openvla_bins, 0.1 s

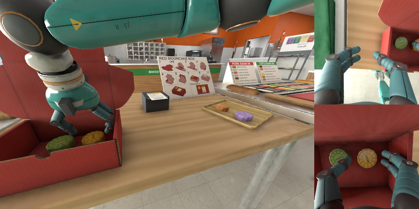R -189 67 298, -11 75 66, 96 -10 27, 70, tips 0 -44 146, 12 43 146, -12 43 147. L -406 25 166, -9 77 63, 95 -12 28, 29, tips 0 24 146, 12 -22 146, -12 -22 146. Base. Head -17 22. Camera 228, 0 -93 -38

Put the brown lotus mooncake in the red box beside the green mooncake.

135 116 120 128 128 128 149 128 128 128 128 128 128 128 128 128 128 128 128 128 128 128 59 128 128 128 128 128 128 128 128 128 128 128 128 128 128
